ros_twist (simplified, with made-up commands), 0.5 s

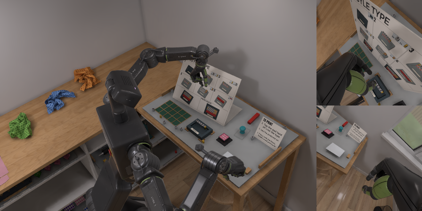R 336 -403 317, 0 0 -100, 97 25 0, 6, tips 15 32 125, 15 62 126, 6 44 74, -10 40 66, -21 39 59. L 560 226 255, 7 -46 -89, 23 -86 46, 8, tips 15 -30 124, 15 -63 125, 6 -44 74, -10 -40 66, -21 -40 59. Base. Camera -121 -1043 1438, 22 70 -67, 92 -39 -11

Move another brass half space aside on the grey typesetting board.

right_twist: {linear: {x: 0.000, y: -0.001, z: 0.000}, angular: {x: 0.00, y: 0.00, z: 0.00}}
right_gripper: {position: 0.006}
right_thumb: {thumb_x: 0.000, thumb_y: 0.000, thumb_z: 0.000}
right_index: {index_x: 0.000, index_y: 0.000, index_z: 0.000}
right_middle: {middle_x: 0.000, middle_y: 0.000, middle_z: 0.000}
right_ring: {ring_x: 0.000, ring_y: 0.000, ring_z: 0.000}
right_little: {little_x: 0.000, little_y: 0.000, little_z: 0.000}
left_twist: {linear: {x: -0.102, y: -0.165, z: -0.150}, angular: {x: 0.39, y: 0.13, z: -1.11}}
left_gripper: {position: 0.008}
left_thumb: {thumb_x: 0.000, thumb_y: 0.000, thumb_z: 0.000}
left_index: {index_x: 0.000, index_y: 0.000, index_z: 0.000}
left_middle: {middle_x: 0.000, middle_y: 0.000, middle_z: 0.000}
left_ring: {ring_x: 0.000, ring_y: 0.000, ring_z: 0.000}
left_little: {little_x: 0.000, little_y: 0.000, little_z: 0.000}
cmd_vel: {linear: {x: 0.000, y: 0.000}, angular: {z: 0.000}}
